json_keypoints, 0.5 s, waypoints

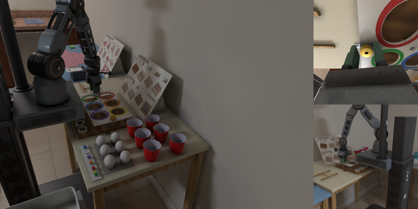R 311 217 78, 0 0 -100, 21 -98 0, 37. Base. Camera 17 -1050 705, 44 75 -49, 88 -48 6
{"arm": {"points": [311.0, 217.7, 198.2, 305.4, 245.3, 78.1, 317.4, 189.5, 78.2]}, "base": [0.0, 0.0, 0.000]}

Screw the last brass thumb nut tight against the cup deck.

{"arm": {"points": [311.8, 217.2, 198.1, 310.2, 226.7, 78.0, 314.2, 207.0, 78.1]}, "base": [-0.1, 0.0, 0.000]}
